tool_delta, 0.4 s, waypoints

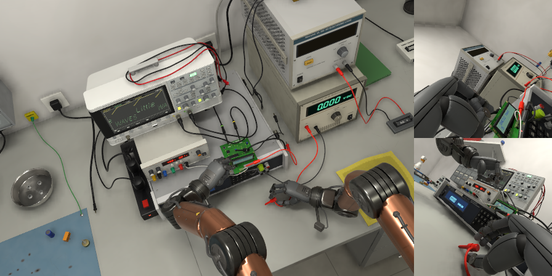R 37 1200 548, -67 74 9, -61 -61 50, 21, tips 13 22 104, 20 56 106, 5 56 105, -9 34 55. L -87 1064 596, 50 65 57, -44 76 -49, 0, tips 18 -37 67, 14 -40 104, 5 -37 62, -8 -34 55. Camera 1229, -13 83 55, 99 15 0

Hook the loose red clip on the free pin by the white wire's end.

R499500503500500500501t500499501i500501500m500500500r500500499 L500500500t500500500i500501499m500501500r500500500
